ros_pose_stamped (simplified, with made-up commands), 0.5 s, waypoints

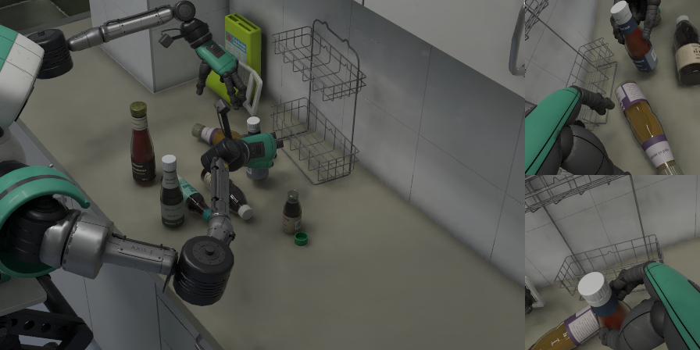R 638 -37 125, 33 75 -57, 92 -40 0, 36, tips 11 26 124, 24 73 125, 7 80 125, -10 43 56, -22 42 51. L 671 158 136, 0 0 -100, -40 92 1, 95, tips 15 8 124, 23 -102 126, 6 -102 125, -10 -40 66, -21 -39 59. Camera -303 -1362 1287, 47 64 -61, 81 -58 1
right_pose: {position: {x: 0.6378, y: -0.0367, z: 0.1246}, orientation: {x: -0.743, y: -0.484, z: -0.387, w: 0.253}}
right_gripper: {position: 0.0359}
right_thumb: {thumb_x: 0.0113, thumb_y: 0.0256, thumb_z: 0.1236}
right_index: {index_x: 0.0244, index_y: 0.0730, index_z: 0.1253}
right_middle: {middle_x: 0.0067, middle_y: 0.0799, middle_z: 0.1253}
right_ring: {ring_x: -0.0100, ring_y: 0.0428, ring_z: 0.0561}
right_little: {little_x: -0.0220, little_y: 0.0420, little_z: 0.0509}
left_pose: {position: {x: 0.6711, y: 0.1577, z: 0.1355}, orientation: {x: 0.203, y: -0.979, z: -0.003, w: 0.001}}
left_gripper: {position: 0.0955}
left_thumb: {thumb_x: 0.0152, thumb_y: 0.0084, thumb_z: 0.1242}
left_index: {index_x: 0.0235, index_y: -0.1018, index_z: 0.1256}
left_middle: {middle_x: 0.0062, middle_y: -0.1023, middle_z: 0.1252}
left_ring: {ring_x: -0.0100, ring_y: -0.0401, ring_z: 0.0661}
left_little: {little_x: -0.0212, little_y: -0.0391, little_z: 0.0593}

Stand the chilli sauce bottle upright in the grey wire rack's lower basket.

right_pose: {position: {x: 0.6418, y: -0.0396, z: 0.1546}, orientation: {x: -0.756, y: -0.453, z: -0.414, w: 0.229}}
right_gripper: {position: 0.0211}
right_thumb: {thumb_x: 0.0221, thumb_y: 0.0663, thumb_z: 0.1048}
right_index: {index_x: 0.0209, index_y: 0.0516, index_z: 0.1192}
right_middle: {middle_x: 0.0054, middle_y: 0.0576, middle_z: 0.1188}
right_ring: {ring_x: -0.0101, ring_y: 0.0431, ring_z: 0.0561}
right_little: {little_x: -0.0216, little_y: 0.0421, little_z: 0.0508}
left_pose: {position: {x: 0.6707, y: 0.1566, z: 0.1349}, orientation: {x: 0.204, y: -0.979, z: -0.004, w: 0.001}}
left_gripper: {position: 0.0950}
left_thumb: {thumb_x: 0.0153, thumb_y: 0.0083, thumb_z: 0.1242}
left_index: {index_x: 0.0234, index_y: -0.1018, index_z: 0.1256}
left_middle: {middle_x: 0.0060, middle_y: -0.1030, middle_z: 0.1251}
left_ring: {ring_x: -0.0100, ring_y: -0.0402, ring_z: 0.0662}
left_little: {little_x: -0.0209, little_y: -0.0391, little_z: 0.0593}
